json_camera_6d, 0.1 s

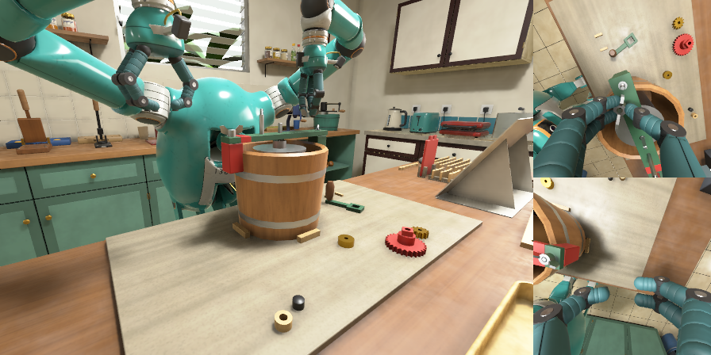R -175 -113 424, -2 96 29, -60 22 -77, 29, tips 0 -24 129, 12 22 131, -12 23 131. L 112 -170 632, -1 96 27, 21 26 -94, 6, tips 0 12 145, 12 -10 146, -12 -13 147. Base. Camera 296, 0 -96 -28
{"right": {"position": [-0.175, -0.113, 0.424], "rotation": [0.797, 0.186, -0.575, -0.604, 0.217, -0.767], "gripper": 0.029, "thumb": [0.000, -0.024, 0.129], "index": [0.012, 0.022, 0.131], "middle": [-0.012, 0.023, 0.131]}, "left": {"position": [0.112, -0.170, 0.632], "rotation": [0.978, -0.048, 0.205, 0.211, 0.264, -0.941], "gripper": 0.006, "thumb": [0.000, 0.012, 0.145], "index": [0.012, -0.010, 0.146], "middle": [-0.012, -0.013, 0.147]}, "base": [0.000, 0.000, 0.000]}

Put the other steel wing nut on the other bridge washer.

{"right": {"position": [-0.175, -0.113, 0.424], "rotation": [0.797, 0.187, -0.575, -0.604, 0.217, -0.767], "gripper": 0.029, "thumb": [0.000, -0.024, 0.130], "index": [0.012, 0.022, 0.131], "middle": [-0.012, 0.023, 0.130]}, "left": {"position": [0.123, -0.166, 0.634], "rotation": [0.977, -0.040, 0.208, 0.211, 0.272, -0.939], "gripper": 0.000, "thumb": [0.000, -0.002, 0.139], "index": [0.012, -0.001, 0.143], "middle": [-0.012, 0.001, 0.141]}, "base": [0.000, 0.000, 0.000]}
